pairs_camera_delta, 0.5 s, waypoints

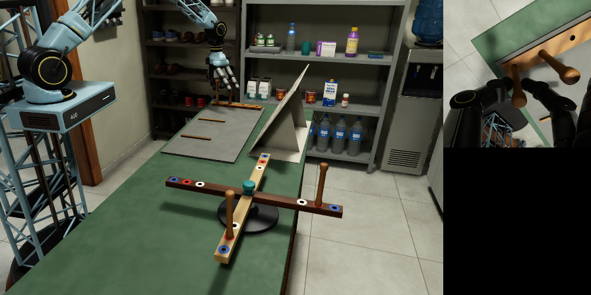R -22 -311 1666, 3 91 41, 66 29 -69, 10, tips 0 -18 176, 30 119 162, 0 15 178, -30 125 157. Base. Camera 574, 0 -89 -45

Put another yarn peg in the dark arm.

position x=-1 y=-13 z=-8 grip=-10 thumb thumb_x=+0 thumb_y=+13 thumb_z=-6 index index_x=+0 index_y=-9 index_z=+7 middle middle_x=+0 middle_y=-20 middle_z=-9 ring ring_x=+0 ring_y=-15 ring_z=+12 | base forward=+0 left=+0 turn_left=+0.0
